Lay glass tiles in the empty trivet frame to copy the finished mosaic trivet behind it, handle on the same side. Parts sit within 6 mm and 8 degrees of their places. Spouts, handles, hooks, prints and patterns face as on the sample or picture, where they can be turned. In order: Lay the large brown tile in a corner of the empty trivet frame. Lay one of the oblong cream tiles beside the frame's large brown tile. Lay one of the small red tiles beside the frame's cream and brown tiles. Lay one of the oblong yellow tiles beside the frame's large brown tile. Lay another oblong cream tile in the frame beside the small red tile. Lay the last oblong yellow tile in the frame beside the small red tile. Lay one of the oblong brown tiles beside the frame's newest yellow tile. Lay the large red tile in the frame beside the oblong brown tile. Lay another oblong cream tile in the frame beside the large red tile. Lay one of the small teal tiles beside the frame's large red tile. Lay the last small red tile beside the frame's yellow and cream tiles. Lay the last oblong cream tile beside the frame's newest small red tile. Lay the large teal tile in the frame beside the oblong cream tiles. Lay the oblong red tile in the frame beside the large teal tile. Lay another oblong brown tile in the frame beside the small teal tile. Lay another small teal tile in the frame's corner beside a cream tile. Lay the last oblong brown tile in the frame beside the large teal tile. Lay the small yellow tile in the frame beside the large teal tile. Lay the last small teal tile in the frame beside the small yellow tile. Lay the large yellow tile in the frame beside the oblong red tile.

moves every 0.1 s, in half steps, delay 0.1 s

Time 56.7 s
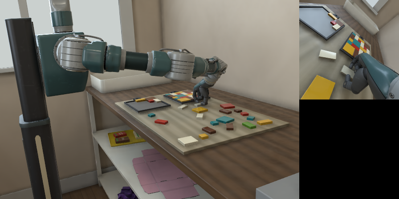C515 R556598572499600498459501591010t518529607i518564608m507545563r490543556l478541551e523534487

R481466507501512498500
R462462513500526500500
R439466521500540500500
R423472526500550500500
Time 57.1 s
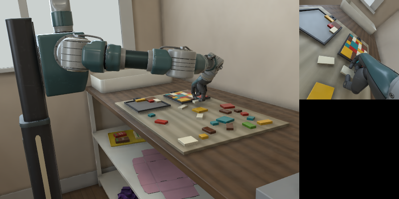C515 R553592573499600498467501594010t518529607i518564608m507545563r490543556l478541551e524531482

R416480528502554501500
R418484528502552501500e504438493
R418490527501552503500
R418492527499550502500
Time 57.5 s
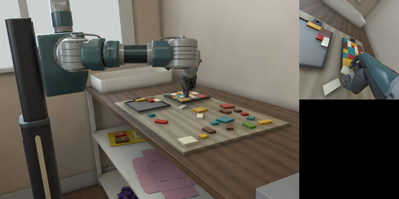C515 R538588578500600499502501600010t518529607i518564608m507545563r490543556l478541551e525521476

R420494527499552502500
R415496530500558500500
R410498532500564500500
R405498535502566501500
